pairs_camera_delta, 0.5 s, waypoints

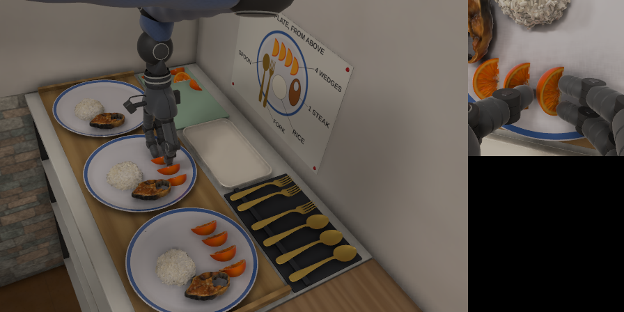R -172 -10 1089, -1 85 52, -53 -45 72, 24, tips 0 -24 177, 15 22 178, -15 23 178. Base. Camera 771, 12 -74 -66

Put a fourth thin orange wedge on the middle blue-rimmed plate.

position x=+1 y=-31 z=-5 rotation rx=+0.2 ry=+0.0 rz=+0.3 grip=+3 thumb thumb_x=+0 thumb_y=-1 thumb_z=+0 index index_x=+0 index_y=+1 index_z=+0 middle middle_x=+0 middle_y=+1 middle_z=+0 | base forward=+0 left=+0 turn_left=+0.0
